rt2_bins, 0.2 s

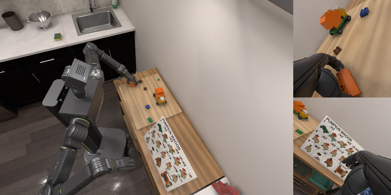R 359 -338 1152, 0 0 -100, 91 42 0, 81, tips 13 -10 103, 18 89 104, 3 90 105, -11 90 102, -24 88 86. L 270 444 851, 0 0 -100, -99 10 0, 67, tips 13 0 104, 20 -79 105, 5 -80 105, -8 -34 55, -18 -33 50. Base. Camera 480 -497 2068, -4 55 -83, 99 10 2

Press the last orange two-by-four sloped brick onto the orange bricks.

0 128 128 128 128 128 128 0 128 128 128 128 128 128 128 128 128 128 128 128 128 128 128 128 128 126 128 128 128 105 128 124 128 128 131 128 128 131 128 128 128 128 128 128 128 128 128 128
